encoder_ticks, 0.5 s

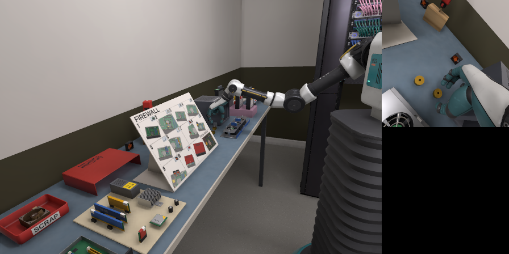R joints 43 19 65 19 -71 -7, 639 -388 59, 0 1 -100, 100 -3 0, 40, tips 15 19 125, 24 73 126, 6 74 125, -10 40 66, -21 39 59. Torso joints 395. Base. Camera 563 854 479, 17 -92 -34, -99 -16 -6
2536,2261,2785,2262,1238,1973,40,15,19,125,24,73,126,6,74,125,-10,40,66,-21,39,59,395,0,0,2048

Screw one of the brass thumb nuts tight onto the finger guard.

2553,2242,2716,2227,1294,1985,37,15,20,124,24,72,126,6,72,125,-10,40,67,-21,39,60,395,0,0,2048
